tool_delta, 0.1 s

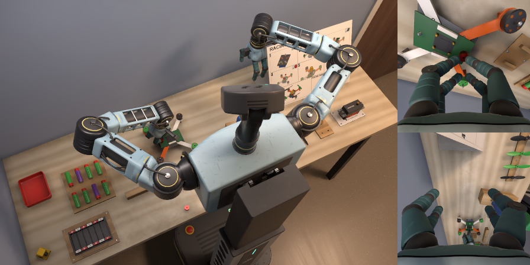R 247 1207 958, 0 100 0, 44 0 -90, 85, tips 19 -51 131, 19 50 131, -19 51 131, -19 -50 131. L -127 1406 749, -14 98 10, -62 -1 -79, 8, tips 19 10 131, 19 -14 133, -19 -10 131, -19 10 131. Base. Camera 1477, 3 88 48, 100 -3 0

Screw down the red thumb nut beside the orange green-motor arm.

R500500500500500500499t500500500i500501500m500500500r500500500 L500499501500500500507t500506500i500497498m500494500r500506500 B500500500
